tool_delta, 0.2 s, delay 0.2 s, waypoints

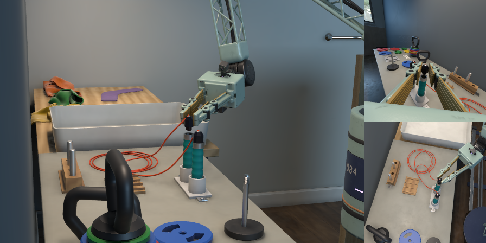R 33 314 1399, -43 21 -88, -90 -1 44, 24. Camera 494, 1 23 97, 100 -2 0

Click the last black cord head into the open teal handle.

R483500502499500501476
